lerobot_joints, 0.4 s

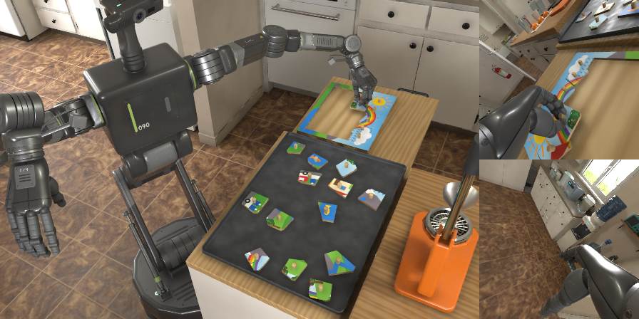R joints 124 46 -80 74 -106 103 -136, 529 -349 461, 0 0 -100, 92 -39 0, 96, tips 15 -12 123, 21 106 124, 4 106 125, -13 107 122, -28 104 102. L joints 118 111 -124 43 128 -65 -78, 150 796 23, 1 -1 -100, -100 1 -1, 4, tips 15 -37 124, 24 -57 126, 6 -55 125, -10 -43 58, -22 -41 52. Torso joints 298. Base. Camera 1195 -278 1102, -66 32 -68, 51 86 -8
{"right_j1.pos": 124.1, "right_j2.pos": 46.3, "right_j3.pos": -79.9, "right_j4.pos": 74.3, "right_j5.pos": -106.3, "right_j6.pos": 103.4, "right_j7.pos": -135.9, "right_grip.pos": 100, "right_thumb_x.pos": 14.9, "right_thumb_y.pos": -12.0, "right_thumb_z.pos": 123.1, "right_index_x.pos": 21.1, "right_index_y.pos": 105.6, "right_index_z.pos": 124.2, "right_middle_x.pos": 4.0, "right_middle_y.pos": 106.3, "right_middle_z.pos": 125.3, "right_ring_x.pos": -12.5, "right_ring_y.pos": 106.7, "right_ring_z.pos": 121.6, "right_little_x.pos": -28.1, "right_little_y.pos": 104.4, "right_little_z.pos": 102.2, "left_j1.pos": 118.2, "left_j2.pos": 110.6, "left_j3.pos": -123.6, "left_j4.pos": 43.1, "left_j5.pos": 128.0, "left_j6.pos": -65.5, "left_j7.pos": -77.8, "left_grip.pos": 4, "left_thumb_x.pos": 14.7, "left_thumb_y.pos": -37.1, "left_thumb_z.pos": 124.2, "left_index_x.pos": 24.3, "left_index_y.pos": -57.0, "left_index_z.pos": 125.6, "left_middle_x.pos": 5.9, "left_middle_y.pos": -55.1, "left_middle_z.pos": 125.4, "left_ring_x.pos": -10.1, "left_ring_y.pos": -42.5, "left_ring_z.pos": 57.7, "left_little_x.pos": -21.8, "left_little_y.pos": -41.1, "left_little_z.pos": 52.2, "t1.pos": 298.1, "forward.pos": 0.0, "left.pos": 0.0, "turn_left.pos": 0.0}

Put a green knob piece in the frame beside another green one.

{"right_j1.pos": 124.1, "right_j2.pos": 46.2, "right_j3.pos": -79.9, "right_j4.pos": 74.3, "right_j5.pos": -106.3, "right_j6.pos": 103.4, "right_j7.pos": -135.9, "right_grip.pos": 100, "right_thumb_x.pos": 14.9, "right_thumb_y.pos": -12.0, "right_thumb_z.pos": 123.1, "right_index_x.pos": 21.1, "right_index_y.pos": 105.6, "right_index_z.pos": 124.3, "right_middle_x.pos": 3.9, "right_middle_y.pos": 106.3, "right_middle_z.pos": 125.3, "right_ring_x.pos": -12.6, "right_ring_y.pos": 106.7, "right_ring_z.pos": 121.6, "right_little_x.pos": -28.2, "right_little_y.pos": 104.3, "right_little_z.pos": 102.2, "left_j1.pos": 119.1, "left_j2.pos": 110.6, "left_j3.pos": -125.0, "left_j4.pos": 42.8, "left_j5.pos": 128.2, "left_j6.pos": -64.9, "left_j7.pos": -78.2, "left_grip.pos": 0, "left_thumb_x.pos": 14.8, "left_thumb_y.pos": -42.3, "left_thumb_z.pos": 123.2, "left_index_x.pos": 23.1, "left_index_y.pos": -52.3, "left_index_z.pos": 124.5, "left_middle_x.pos": 5.8, "left_middle_y.pos": -52.9, "left_middle_z.pos": 124.1, "left_ring_x.pos": -10.6, "left_ring_y.pos": -41.9, "left_ring_z.pos": 58.3, "left_little_x.pos": -21.2, "left_little_y.pos": -41.2, "left_little_z.pos": 52.9, "t1.pos": 298.1, "forward.pos": 0.1, "left.pos": 0.0, "turn_left.pos": 0.0}
